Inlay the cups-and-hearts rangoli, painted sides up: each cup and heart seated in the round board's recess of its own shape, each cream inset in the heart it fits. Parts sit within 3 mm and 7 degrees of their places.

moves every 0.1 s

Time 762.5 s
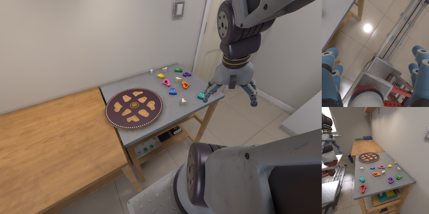C546 R553567330532594514589475462126t518426647i518574647m482574647r482426647e519470236

hold
R498502503499499500500t500504500i500496500m500496500r500504500
R496504508497497501500t500507500i500493500m500493500r500507500
R493507515494494502500t500510500i500490500m500490500r500510500
R490511522492490504500t500510500i500490500m500490500r500510500
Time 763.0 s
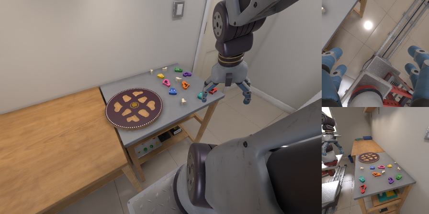C546 R550570334530595510592475469113t518435647i518565647m482565647r482435647e520468242

R487514528490485507500t500509500i500490500m500490500r500510500
R485516532488481510500t500506500i500490500m500490500r500510500
R483517533489478512500t500505500i500489500m500489500r500511500
R483517534491477514500t500505500i500489500m500489500r500511500
R483516534494476515500t500507500i500489500m500489500r500511500
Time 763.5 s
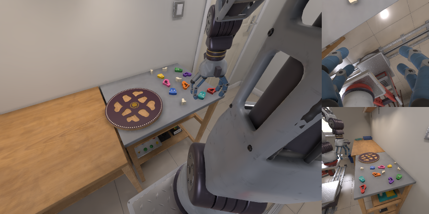C546 R541579351508600498599493510087t518446647i518549647m482549647r482451647e524465271

R483516534496476515500t500508500i500490500m500490500r500510500
R483515533499476515500t500508500i500496500m500496500r500504500
R483515533501476516500t500508500i500496500m500496500r500504500
R483515532503477516500t500497500
R483515532505477516500t500507499i500482497m500482497r500518497
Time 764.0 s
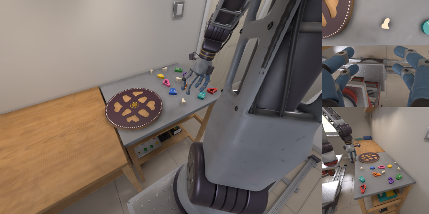C546 R531587369481598495584519552071t518453647i518540647m482540647r482460647e529468296

R484514532507477515500t500500499i500499500m500499500r500501500
R484514532509477515500t500504500i500503500m500503500r500497500
R484515531511478515500t500502500
R484515531513479515500
R485514530514480514500
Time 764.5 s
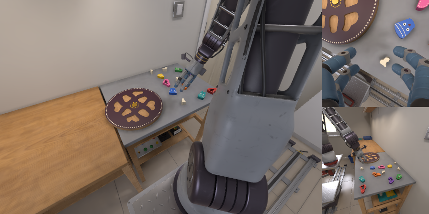C546 R521594386456590499548524584065t518459646i518540647m482540647r482460647e534476315

R485514530516480513500
R485516531518481512500
R485518531519482512500
R486518530516485510500
R487518527511489506500
